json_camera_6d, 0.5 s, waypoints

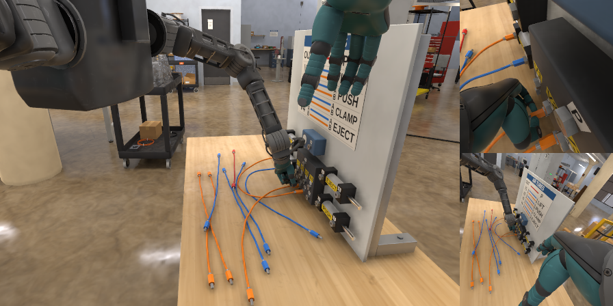R 121 -82 362, -15 87 47, 60 -30 74, 96, tips 15 -12 123, 21 106 124, 4 106 125, -13 107 122. L 254 136 1100, 40 92 -1, 8 -5 -100, 1, tips 14 -36 106, 18 -59 109, 7 -45 63, -10 -43 56. Base. Camera 575, 0 -92 -38
{"right": {"position": [0.121, -0.082, 0.362], "rotation": [-0.790, -0.393, 0.471, 0.595, -0.304, 0.744], "gripper": 0.096, "thumb": [0.015, -0.012, 0.123], "index": [0.021, 0.106, 0.124], "middle": [0.004, 0.106, 0.125], "ring": [-0.013, 0.107, 0.122]}, "left": {"position": [0.254, 0.136, 1.100], "rotation": [0.915, -0.394, 0.091, 0.078, -0.048, -0.996], "gripper": 0.001, "thumb": [0.014, -0.036, 0.106], "index": [0.018, -0.059, 0.109], "middle": [0.007, -0.045, 0.063], "ring": [-0.010, -0.043, 0.056]}, "base": [0.000, 0.000, 0.000]}

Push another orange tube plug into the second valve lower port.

{"right": {"position": [0.123, -0.083, 0.363], "rotation": [-0.798, -0.379, 0.469, 0.586, -0.308, 0.749], "gripper": 0.096, "thumb": [0.015, -0.012, 0.123], "index": [0.021, 0.106, 0.124], "middle": [0.004, 0.106, 0.125], "ring": [-0.013, 0.107, 0.122]}, "left": {"position": [0.249, 0.138, 1.101], "rotation": [0.922, -0.379, 0.085, 0.073, -0.046, -0.996], "gripper": 0.000, "thumb": [0.021, -0.057, 0.092], "index": [0.023, -0.038, 0.094], "middle": [0.007, -0.045, 0.063], "ring": [-0.010, -0.043, 0.056]}, "base": [0.000, 0.000, 0.000]}
